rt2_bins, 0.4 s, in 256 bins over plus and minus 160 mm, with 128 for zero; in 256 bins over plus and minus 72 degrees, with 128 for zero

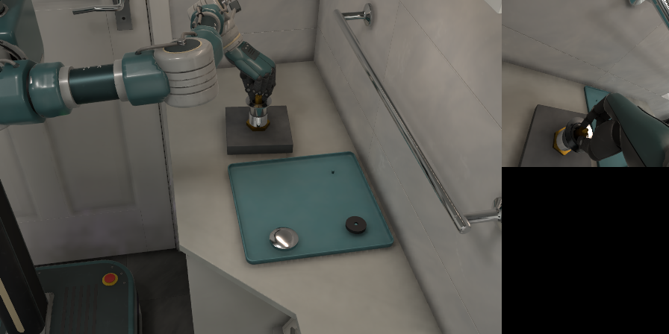R 571 70 117, 4 -2 -100, 87 -49 4, 4, tips 11 33 124, 16 60 125, 7 44 63, -10 42 56, -22 41 51. Base. Camera 377 -1001 879, 12 73 -67, 99 -15 1

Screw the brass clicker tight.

0 128 128 128 129 128 117 255 129 128 127 128 128 128 128 129 128 127 129 127 128 129 128 128 128 128
